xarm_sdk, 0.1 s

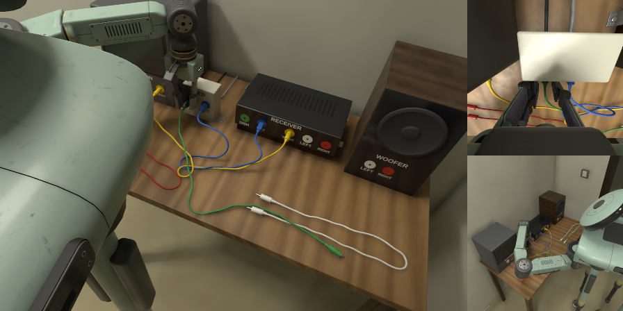R 650 -66 854, 1 0 -100, -20 -98 0, 24. Base. Camera -38 -296 1447, 66 8 -75, 19 -98 6
arm.set_servo_cartesian([650.1, -66.2, 853.8, -179.9, -0.4, -11.6])
arm.set_gripper_position(168)
base.move(0.0, 0.0, 0.0)

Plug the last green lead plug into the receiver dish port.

arm.set_servo_cartesian([647.0, -66.9, 865.8, -179.9, -0.4, -12.1])
arm.set_gripper_position(140)
